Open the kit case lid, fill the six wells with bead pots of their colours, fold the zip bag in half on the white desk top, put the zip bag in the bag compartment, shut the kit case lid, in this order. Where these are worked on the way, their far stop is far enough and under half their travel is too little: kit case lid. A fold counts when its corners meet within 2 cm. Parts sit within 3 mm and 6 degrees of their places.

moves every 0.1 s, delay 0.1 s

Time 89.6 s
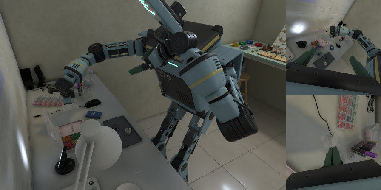C530 R380670523480582554472442577003e427598556 L492568439430552549542475587110e572595376

R498498502515494507500
R498499502515494507500
R498499502515494507500
R497498502515494507500
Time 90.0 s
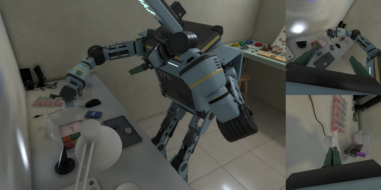C530 R379669524467564569472423558003e427600549 L492568439430552549542475587110e572595376

R497498502515494508500
R498499502514494508500
R498499501513495508500
R498498501511496507500
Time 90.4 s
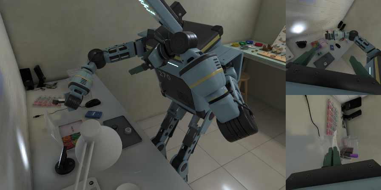C530 R378669525452540578479409534003e429604541 L492568439430552549542475587110e572595376

R499499501507497504500
hold
hold
hold
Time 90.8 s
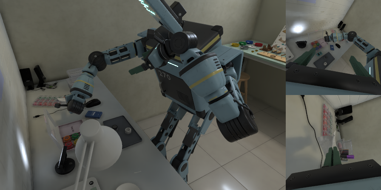C530 R377668526448531579483405526003e430605539 L492568439430552549542475587110e572595376

hold
R501514498498500499500
R502526495495500497500
R504525494491500494500
R504517494488500493500
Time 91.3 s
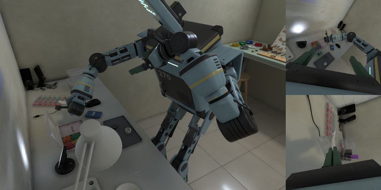C530 R378674525448535578481406529003e431608538 L492569439430552549542475587110e572595376

R504513495487500492500
R503511496487500491500
R503510495487499491500
R503509495487499492500
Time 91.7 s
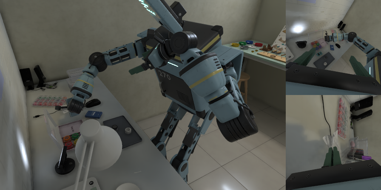C530 R380680522454555570470416546003e430607543 L492568439430552549542475587110e572595376

R503508496487500492500
R503508496488500491500
R502507496490500492500
R501505497492500494508
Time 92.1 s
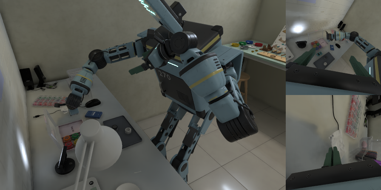C530 R381684520462573557460431561003e428605550 L492568439430552549542475587110e572595376

R501503499495500497500
hold
hold
R500499499
